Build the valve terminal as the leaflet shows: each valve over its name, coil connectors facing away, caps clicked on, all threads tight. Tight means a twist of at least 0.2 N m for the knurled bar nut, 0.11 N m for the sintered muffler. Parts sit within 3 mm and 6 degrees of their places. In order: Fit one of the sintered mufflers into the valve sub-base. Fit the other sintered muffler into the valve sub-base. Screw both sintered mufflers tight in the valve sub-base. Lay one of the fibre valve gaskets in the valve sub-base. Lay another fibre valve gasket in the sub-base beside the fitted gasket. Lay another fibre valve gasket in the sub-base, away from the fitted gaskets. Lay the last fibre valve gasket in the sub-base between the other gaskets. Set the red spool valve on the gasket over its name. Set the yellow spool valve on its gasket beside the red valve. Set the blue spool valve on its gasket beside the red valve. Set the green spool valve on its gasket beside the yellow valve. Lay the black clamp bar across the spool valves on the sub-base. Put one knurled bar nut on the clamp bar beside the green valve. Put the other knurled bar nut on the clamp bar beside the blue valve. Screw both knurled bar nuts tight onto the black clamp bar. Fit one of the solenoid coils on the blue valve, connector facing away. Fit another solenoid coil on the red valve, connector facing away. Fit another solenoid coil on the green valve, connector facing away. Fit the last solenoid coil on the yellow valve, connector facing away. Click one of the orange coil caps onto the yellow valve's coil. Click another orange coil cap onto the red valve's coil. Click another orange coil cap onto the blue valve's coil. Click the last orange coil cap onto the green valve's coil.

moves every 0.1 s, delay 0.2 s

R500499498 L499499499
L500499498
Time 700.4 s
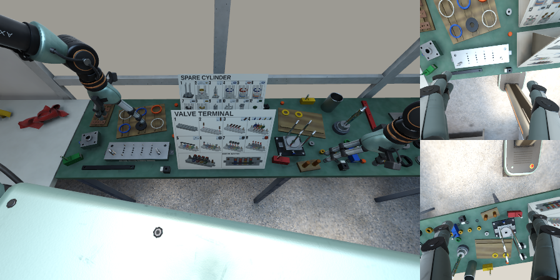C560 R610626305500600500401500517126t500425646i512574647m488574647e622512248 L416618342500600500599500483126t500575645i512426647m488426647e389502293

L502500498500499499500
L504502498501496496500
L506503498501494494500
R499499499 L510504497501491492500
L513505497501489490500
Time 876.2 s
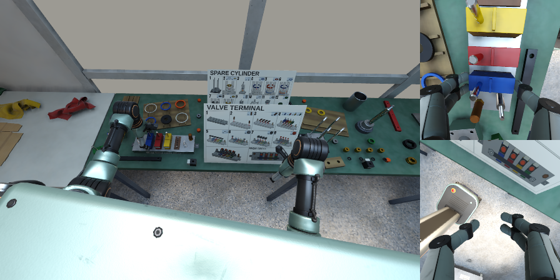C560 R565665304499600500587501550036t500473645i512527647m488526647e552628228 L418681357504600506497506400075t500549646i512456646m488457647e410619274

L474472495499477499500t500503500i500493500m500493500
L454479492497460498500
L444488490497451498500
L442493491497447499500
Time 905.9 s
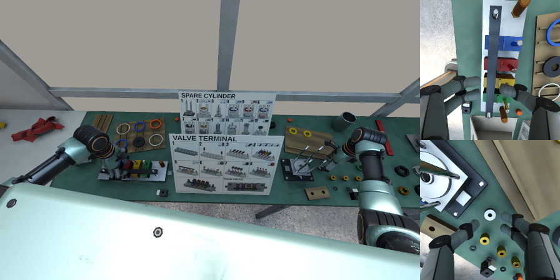C560 R629682323500600500571500571036t500473645i512527647m488526647e596611251 L405668314500600498502502600028t500523630i512478631m488478631e370593245

R498508499
R497517499
R498521499500501499500
R499519499t500504500i500495500m500495500
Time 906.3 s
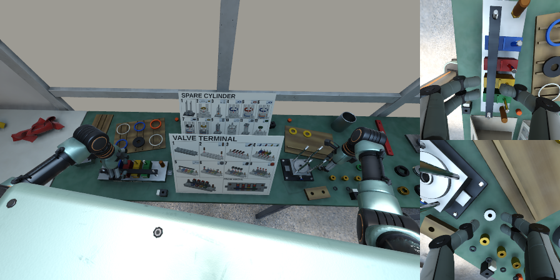C560 R628684323499600500571500571036t500473645i512527647m488526647e595612252 L404668314500600498502502600028t500523630i512478631m488478631e369593245

R499513499500500500500t500505500m500494500
R501506499i500495500
Rt500505500i500495500m500494500 L500499499
Rt500505500i500495500m500494500
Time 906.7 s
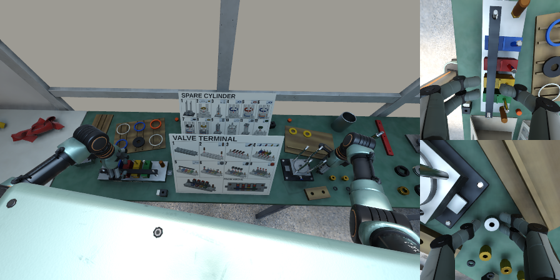C560 R628691323500600500571500570028t500477645i512523647m488521647e593612254 L404668314500600498502502600028t500523630i512478631m488478631e370593245

Rt500505500i500495500m500494500
Rt500505500i500495500m500494500
R500498499t500501499i500499499m500498499 L501498501
R500489498t500510496i500492497m500491496 L509495512501499500500
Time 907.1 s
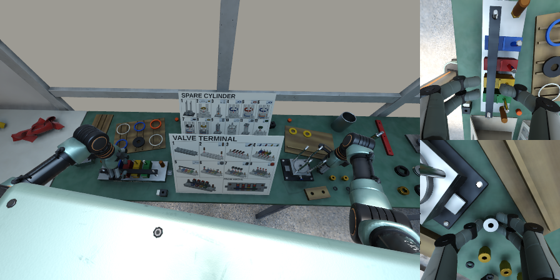C560 R628691323500600500571500570020t500481646i512518647m488517647e593612254 L404668314500600498502502600028t500523630i512478631m488478631e370593245

R500478498t500520491i500485494m500484493 L518491525501497500500
R500473499t500527487i500480492m500479491 L527490537501496500500
R500475500t500525487m500480491 L533492545500496501500
R500484500i500481492m500479491 L537499549500497501500
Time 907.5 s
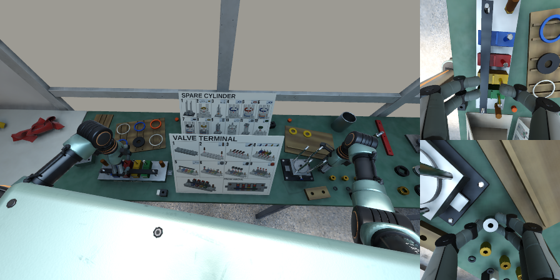C560 R628686323500600500571500570016t500483645i512516646m488515647e595612251 L409666321500600499500501600028t500523630i512478631m488478631e382607250

Rt500524488 L537507549501497500500
L538514549501496500500
L538519546501495501500
L538524543502494501500
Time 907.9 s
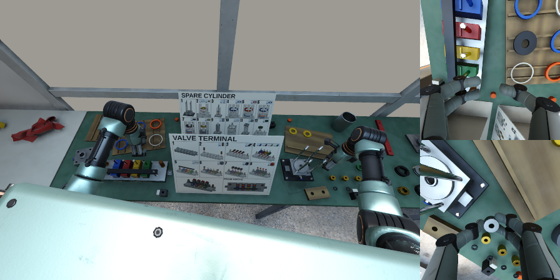C560 R628680323500600500571500570015t500484644i512516646m488515647e596612250 L425667342501600499494501600028t500523630i512478631m488478631e412621268

L538526540502493500500
L532523532501493500500
L524518524501494501500
L513510513
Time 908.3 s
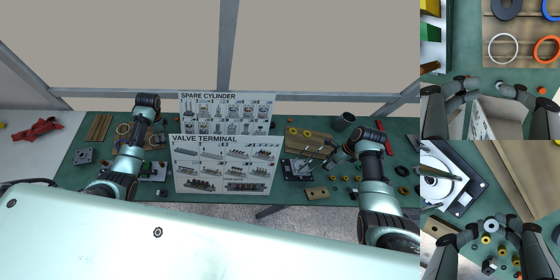C560 R628680322500600500571500570015t500484644i512516646m488515647e596612250 L442677361500600499486501599028t500523630i512478631m488478631e433619284

R499498498 L503503504
L498500499501499499500
hold
L498499499501500500500
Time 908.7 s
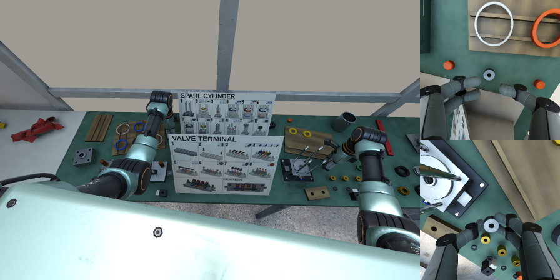C560 R628680322500600500571500570015t500484644i512516646m488515647e596612249 L447681366499600499482501598028t500523630i512478631m488478631e436617287

hold
hold
Lt500505505i500495505m500495505
Lt500519514i500480514m500480514
